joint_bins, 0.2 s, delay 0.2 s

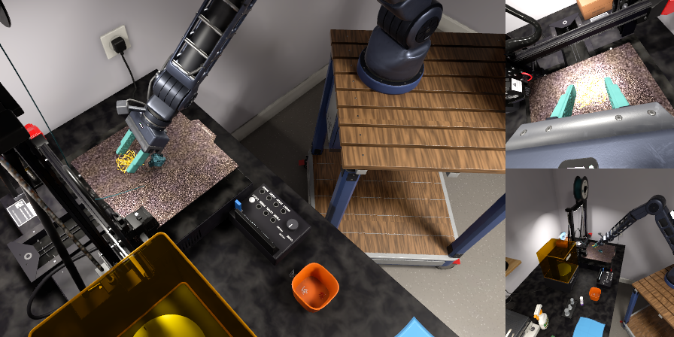R joints -34 35 -6 108 -36 -11 -147, 863 348 190, 59 41 -70, 58 -82 0, 53. Camera 538 904 1035, 2 -54 -84, -100 -4 0

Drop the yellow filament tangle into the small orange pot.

115 123 120 139 133 119 124 69
